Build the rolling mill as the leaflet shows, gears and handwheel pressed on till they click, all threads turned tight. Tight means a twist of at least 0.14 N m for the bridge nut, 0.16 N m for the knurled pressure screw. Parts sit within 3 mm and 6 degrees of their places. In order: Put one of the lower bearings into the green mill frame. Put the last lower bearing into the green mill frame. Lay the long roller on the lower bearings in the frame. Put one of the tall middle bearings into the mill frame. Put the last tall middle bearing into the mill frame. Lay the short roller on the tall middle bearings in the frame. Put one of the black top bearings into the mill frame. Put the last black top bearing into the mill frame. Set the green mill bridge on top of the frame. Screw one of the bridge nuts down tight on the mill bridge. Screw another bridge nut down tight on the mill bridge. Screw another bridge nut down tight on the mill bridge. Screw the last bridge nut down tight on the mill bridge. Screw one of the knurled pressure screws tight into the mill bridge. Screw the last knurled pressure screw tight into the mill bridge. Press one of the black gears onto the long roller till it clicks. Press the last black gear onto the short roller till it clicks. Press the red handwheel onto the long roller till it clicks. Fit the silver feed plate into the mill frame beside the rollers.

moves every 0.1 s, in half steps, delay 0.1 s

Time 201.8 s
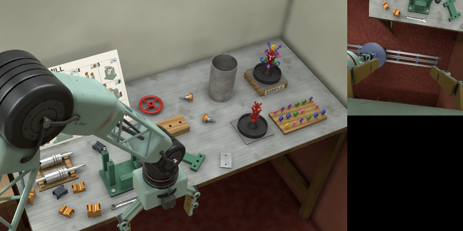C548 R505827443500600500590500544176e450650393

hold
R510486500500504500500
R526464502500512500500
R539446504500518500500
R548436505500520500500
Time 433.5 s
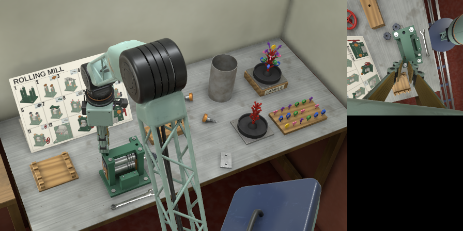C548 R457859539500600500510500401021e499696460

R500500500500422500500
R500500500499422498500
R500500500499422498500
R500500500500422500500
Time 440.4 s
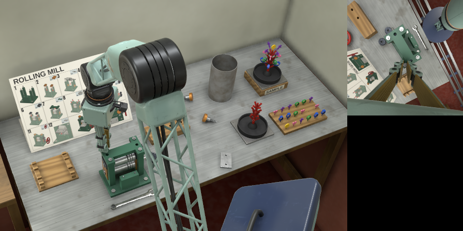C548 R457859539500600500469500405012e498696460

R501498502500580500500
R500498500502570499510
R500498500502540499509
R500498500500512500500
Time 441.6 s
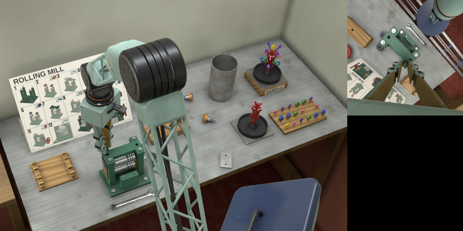C548 R457859539500600500463500407021e498696460

R500500500500422500500
R500500500500422500500
R500500500500422500500
R500500500500422500500
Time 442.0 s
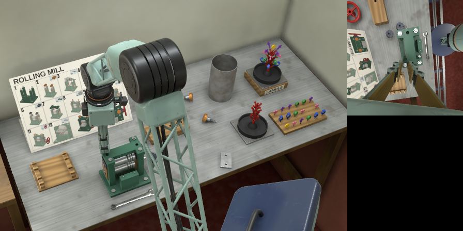C548 R457859539500600500522500402021e498696460

R500500500500422500500
R500500500500422500500
R500500500500420500500
R500500500500422500500
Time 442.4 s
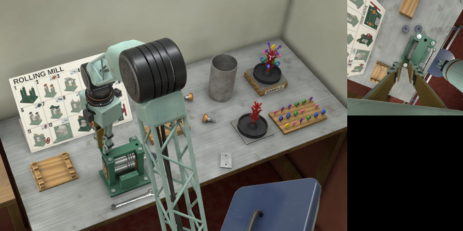C548 R457859539500600500574500432021e498696460

R500500500500422500500
R500500500500422500500
R500500500500422500500
R500500500500422500500
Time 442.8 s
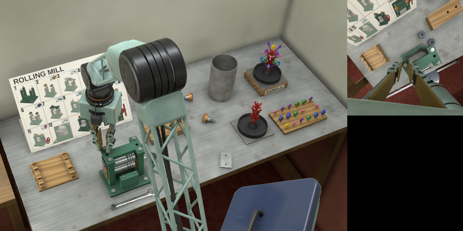C548 R457859539500600500599500486021e498696460

R500500500500422500500
R500500500500422500500
R500500500500422500500
R500500500500422500500
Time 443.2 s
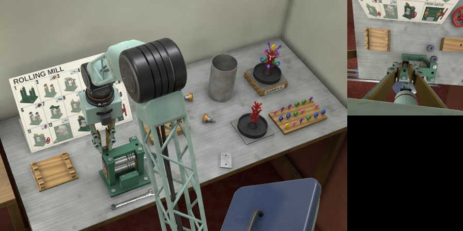C548 R457859539500600500589500545021e498696461

R500500500500422500500
R500500500502422499500
R500500500502422499500
R500500500500422500500
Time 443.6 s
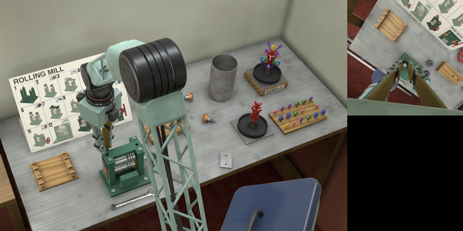C548 R457859539500600500548500588021e498696460

R500500500500422500500
R500500500500422500500
R500500500500422500500
R501500502500422500500
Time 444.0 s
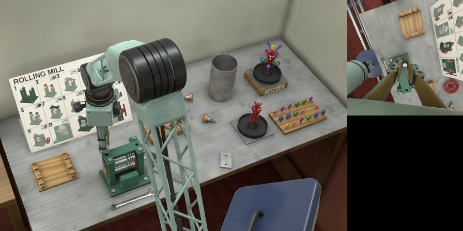C548 R457859539500600500490500600021e498696460

R500500500500422500500
R500500500500422500500
R500500500500420500500
R500500500500422500500
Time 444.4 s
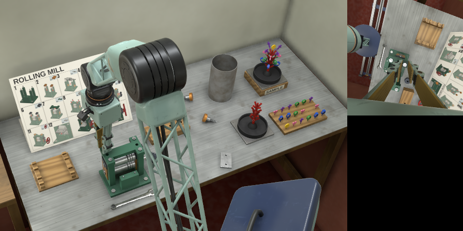C548 R457859539500600500435500576021e498696460

R500500500500422500500
R500500500500438500500
R500500500500468500500
hold
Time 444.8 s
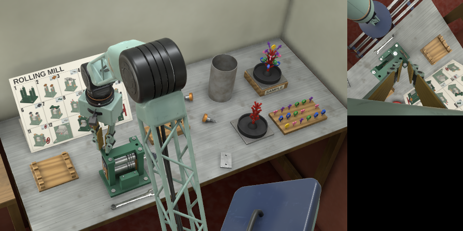C548 R457859539500600500406500535021e498696461

hold
R500500500500502500486
hold
hold
hold
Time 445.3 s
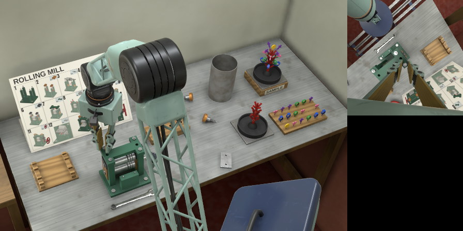C548 R457859539500600500406500534017e498696461

hold
hold
hold
hold
R500500500500534500500
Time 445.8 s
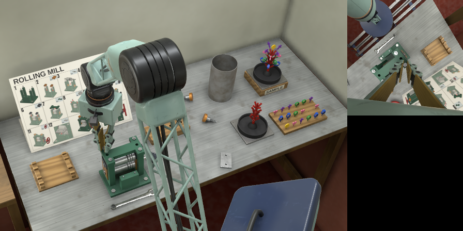C548 R457859539500600500406500535012e498696461

R500500500500568500500
R498500501501580502500
R497500500501580502500
R498500501500580500500
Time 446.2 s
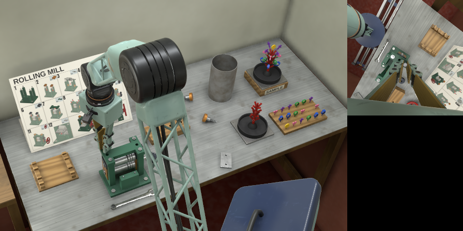C548 R457859539500600500428500569012e498696461

R498500501500582500500
R498500501500582500500
R498498501500580500500
R497498502500580500500
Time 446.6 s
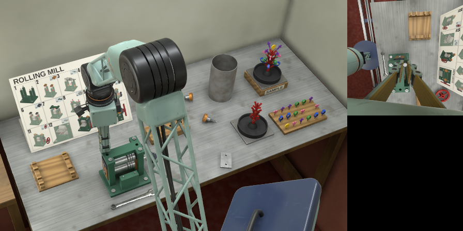C548 R457859539500600500482500598012e498696461

R497498502501580502500
R497498502501580502500
R497498502500580500500
R497498502500580500500
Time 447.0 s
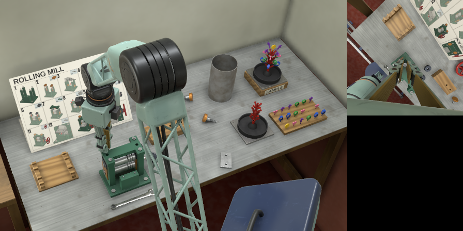C548 R457859538500600500542500591012e498696460

R498498504501580502500
R498498504501582502500
R498498504501582502500
R498498504503580500500
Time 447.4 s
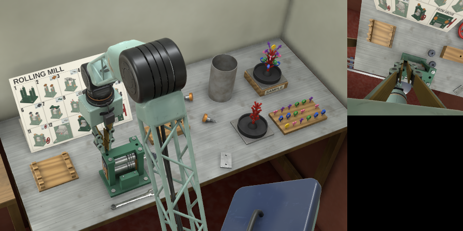C548 R457859538500600499587500549012e498696461

R498498504502580499500
R498498504500580500500
R500498503501580502500
R500498503503580500500
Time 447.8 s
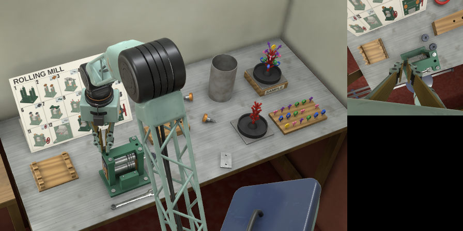C548 R457859538501600499599499490012e498697461

R500498503502580499500
R500498503500580500500
R501498504501580502500
R501498504501580502500
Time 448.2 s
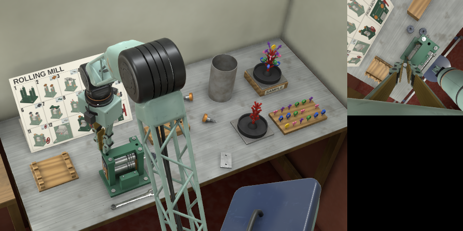C548 R457859538500600500575499434012e498696461

R500498503500582500500
R501498502500582500500
R501498502503580500500
R501498502503580500500
